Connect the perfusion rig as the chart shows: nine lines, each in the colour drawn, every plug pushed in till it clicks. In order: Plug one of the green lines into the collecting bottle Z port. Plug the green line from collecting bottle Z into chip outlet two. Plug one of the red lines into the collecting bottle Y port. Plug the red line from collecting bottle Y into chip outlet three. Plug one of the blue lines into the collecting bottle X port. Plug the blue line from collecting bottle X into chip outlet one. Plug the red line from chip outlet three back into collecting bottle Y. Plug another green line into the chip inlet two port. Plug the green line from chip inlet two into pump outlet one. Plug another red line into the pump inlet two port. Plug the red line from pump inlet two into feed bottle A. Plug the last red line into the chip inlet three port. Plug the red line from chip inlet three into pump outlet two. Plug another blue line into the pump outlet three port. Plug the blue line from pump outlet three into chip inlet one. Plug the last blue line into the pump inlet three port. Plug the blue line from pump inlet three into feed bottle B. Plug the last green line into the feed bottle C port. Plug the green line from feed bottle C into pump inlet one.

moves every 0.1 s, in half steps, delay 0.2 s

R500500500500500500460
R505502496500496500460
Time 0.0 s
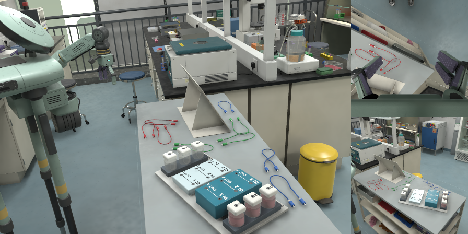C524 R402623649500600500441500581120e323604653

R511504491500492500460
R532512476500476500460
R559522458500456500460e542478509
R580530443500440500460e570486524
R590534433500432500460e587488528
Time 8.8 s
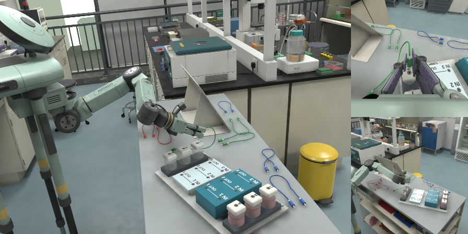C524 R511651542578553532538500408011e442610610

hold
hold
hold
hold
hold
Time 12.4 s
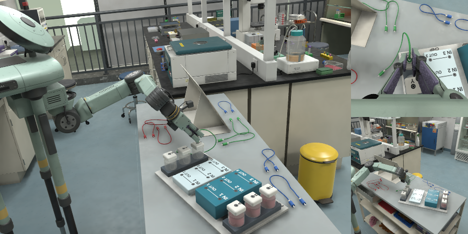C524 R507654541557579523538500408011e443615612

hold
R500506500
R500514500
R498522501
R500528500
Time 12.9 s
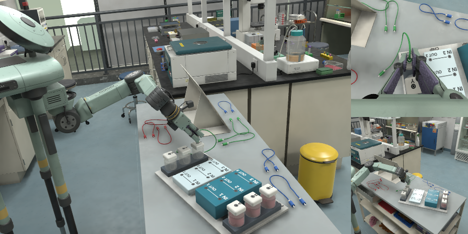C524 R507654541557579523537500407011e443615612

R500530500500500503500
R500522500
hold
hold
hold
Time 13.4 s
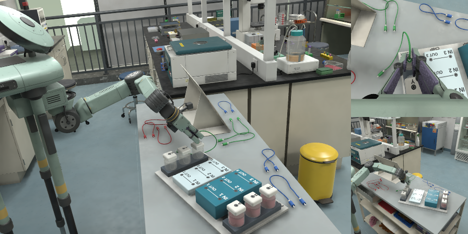C524 R507656541558578523538500407011e444616612

R501512502
R500504500500500506513
R500502500
hold
hold
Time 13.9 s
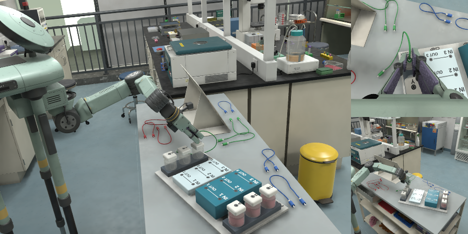C524 R507656541556579523538500407018e444615612

hold
R497496500
R493488498
R484472493
R474456491
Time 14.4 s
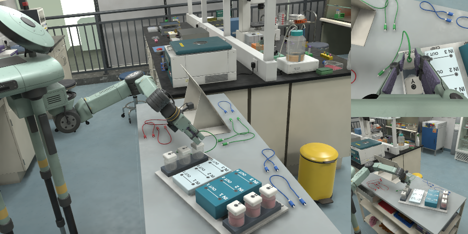C524 R507655541556580523538500407024e443615612

R467442492501504504500
R465438499502508512500
R468460522505522525500
R474490543507534539500
R478520558506544547500
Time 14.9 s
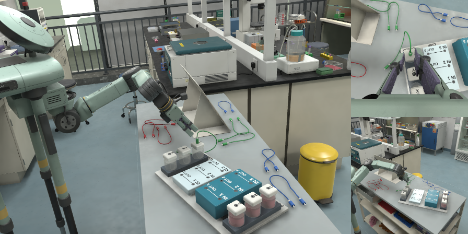C524 R499642540552582521533503406024e441608613

R481540564503552553500e481524555
R481564564499554551500e480530557
R481582561495552546500e480530551
R483596554492546541500e486546546
R487598543492538531500
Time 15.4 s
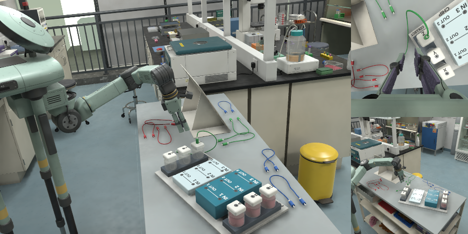C524 R493652555519598507486510402024e436615627

R492586525494522518500
R496570511498510510500
R500542503
R500520500
R500506500
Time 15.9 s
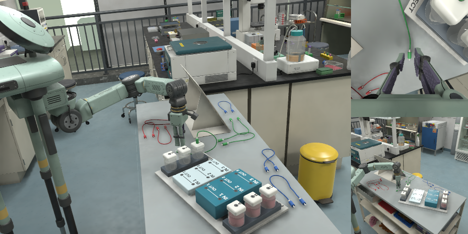C524 R491674563500600500461500408024e435627633

hold
hold
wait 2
R500508500
R500518500
R500530500
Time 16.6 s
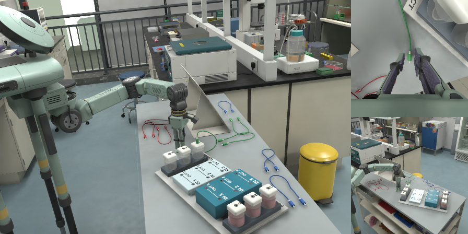C524 R491676563500600500462500408024e435627633

R500534500
R500526500
R500516500
R500508500
hold
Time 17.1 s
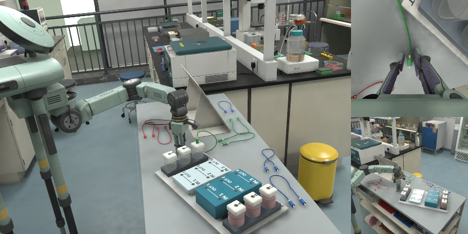C524 R491683563500600500462500408024e435631633

hold
R500500500500500500485
hold
hold
hold
hold
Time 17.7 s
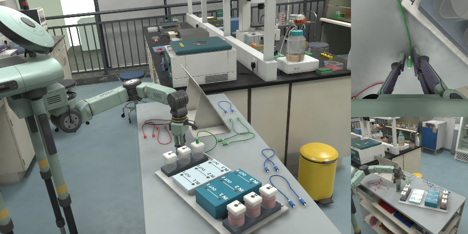C524 R491683563500600500462500408012e435631633

hold
R500494500
R502486499
R503468495500498497500
R505446488503494492500
R511424470507482481500
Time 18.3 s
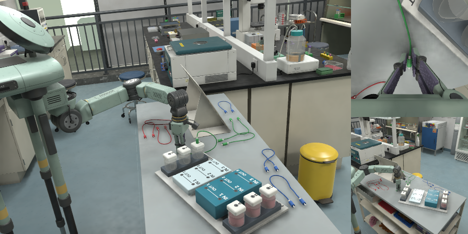C524 R491681563500600500462500408011e435629633

R515410450508472469500
R521402438510466460500e511428448
R524400430508462454500
R528408421506460448500
R528422416505462444500
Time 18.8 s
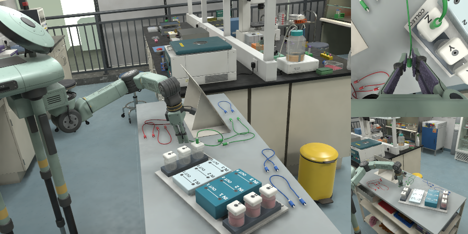C524 R496656549528595511490515402011e438612622

R530454409503464439500e520464407
R535482402500464432500e535502396
R533516403497470434500e537522395
R528542416495478444500
R520566441495486460500
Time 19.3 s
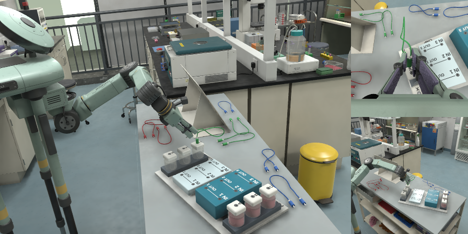C524 R504646525568567529530510405011e444605596

R511578464496492477500
R505572485498496488500e512526474
R502556496e505512488
R500534500
R500518500
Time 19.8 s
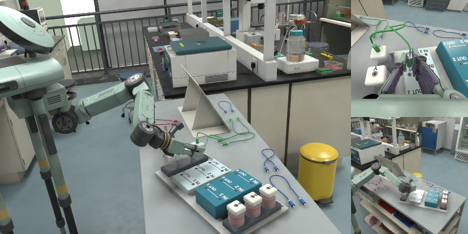C524 R507662516579552533539500408011e448612584

hold
R501502502
hold
hold
hold
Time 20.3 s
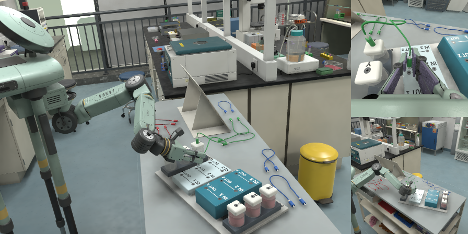C524 R507665516578553533539500408011e448613584

R493512498
R492522497502502499500
R495522497
R497514500
R497510500
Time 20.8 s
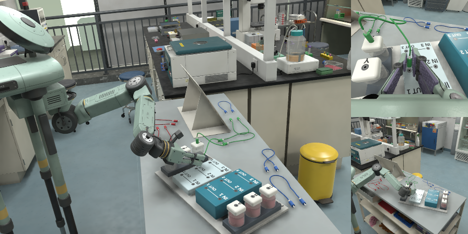C524 R506668515579552532538500407011e449614583

R496508498
R492506497
R489504496500500503500
R485502495498500510500
R485502495496500517500
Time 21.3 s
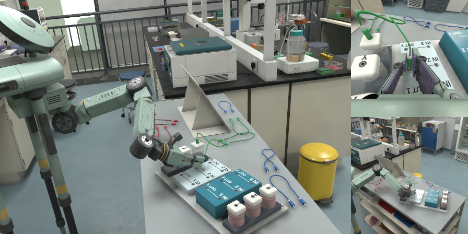C524 R505669515579551533538500408011e449615583

R488504495489500528500
R492504497484500537500
R497504500483500541500
R501504502484502537500
R500504500491502523500
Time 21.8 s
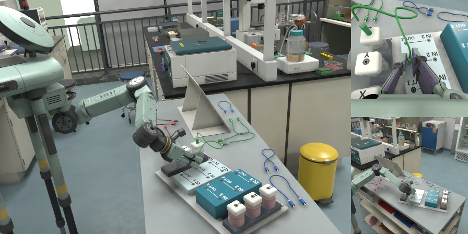C524 R504668515562575526539500408012e449616587

R497504500496500511500
hold
hold
R499504498500500500494
R499504498501500502494
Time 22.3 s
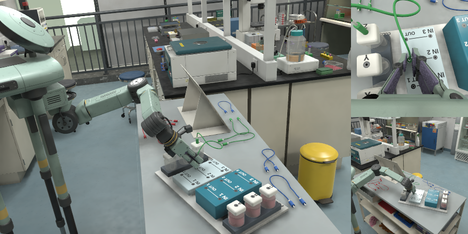C524 R504668515556579523538500408011e449617589

R499504498500500503494
hold
hold
R498510501
R498518501
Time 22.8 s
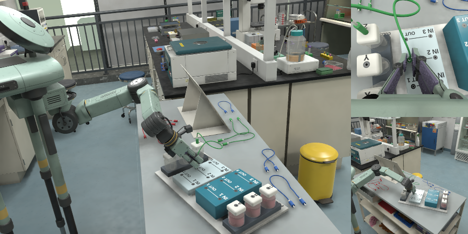C524 R504668515556580523539500408011e449617588

R500524503
R501530502
R501528502
hold
R501522502
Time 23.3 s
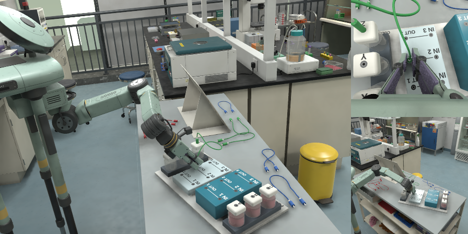C524 R504670515557579523538499408011e450618589

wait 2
R501516502
R501506502501500504513
R501502502
hold
R498498501
hold
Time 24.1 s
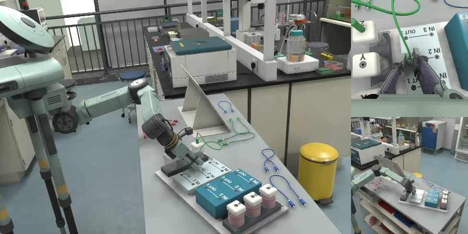C524 R504670515555580524538501408023e450618588

R497498500
R496492498
R486476493
R475458490
R468438488
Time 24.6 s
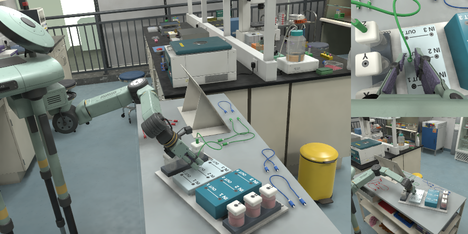C524 R502667514555580523538501408024e449617588

R467424486499500498500
R474436488
R485462495500498500500
R496484498
hold
